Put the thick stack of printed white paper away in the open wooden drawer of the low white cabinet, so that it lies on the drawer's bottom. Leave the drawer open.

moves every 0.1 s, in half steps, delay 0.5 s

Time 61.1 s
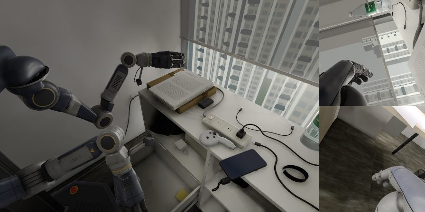C541 R472650309501600503537502407096t515488623i521606624m504606625r487607622l472604602e389628319 L510602447561538569423508563070t515491626i520405627m504407626r488405622l472404607e418639403

L461528464551518535500i501503498l500502501
L462530466551516535500t500501500i501500500m500501501r500503500l500502501
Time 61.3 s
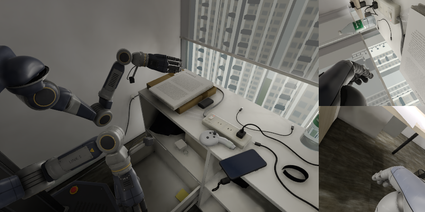C541 R472650309501600503537502407096t515488623i521606624m504606625r487607622l472604602e389628319 L506604442563537568430488571075t515496625i521406626m504408626r488407621l472406607e417639405

L464536469550516533500m500501500
L462540470550518533500t500492500i500502500m500502500r500503500l500503501
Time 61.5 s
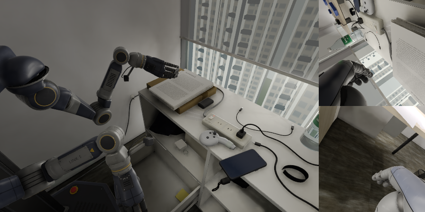C541 R472650309501600503537502407096t515488623i521606624m504606625r487607622l472604602e389628319 L502606437563534569439466572065t516488625i520407627m504411625r488408621l472407608e416639405

L457546468549520534500t500498500i500502500m500503500
L453554470547520535500t500498500i500504500m500504500r500503500l500503500
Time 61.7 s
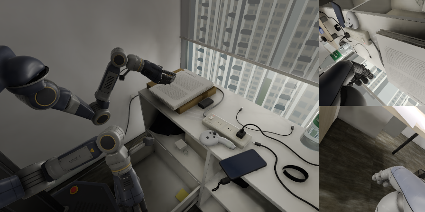C541 R472650309501600503537502407096t515488623i521606624m504606625r487607622l472604602e389628319 L498609433564528571450445567069t515494624i521409626m504411625r488410621l472408608e414640405

L454556473542520535500i500505500
L458554476536520531500t500499500m500503500r500503500l500502500
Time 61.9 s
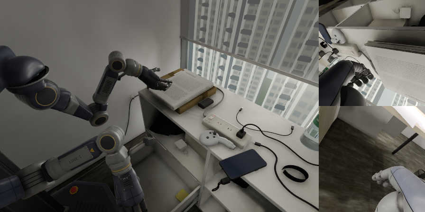C541 R472650309501600503537502407096t515488623i521606624m504606625r487607622l472604602e389628319 L494612430565522572462427557069t515494624i521409625m504412626r488411621l472409609e411641403

L464546480527518524500i500504500l500501500
L472536484520514518500t500492500m500503500
